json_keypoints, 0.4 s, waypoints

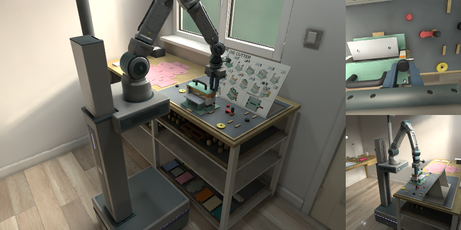R 448 -160 156, -1 0 -100, -2 -100 0, 23. Base. Camera -491 -984 738, 53 67 -52, 78 -63 -2
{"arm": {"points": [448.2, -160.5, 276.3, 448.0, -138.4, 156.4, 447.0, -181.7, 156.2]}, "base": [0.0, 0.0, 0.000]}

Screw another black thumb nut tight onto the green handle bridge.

{"arm": {"points": [448.7, -162.6, 276.2, 456.5, -157.5, 156.1, 439.5, -167.9, 156.2]}, "base": [0.0, 0.0, 0.001]}
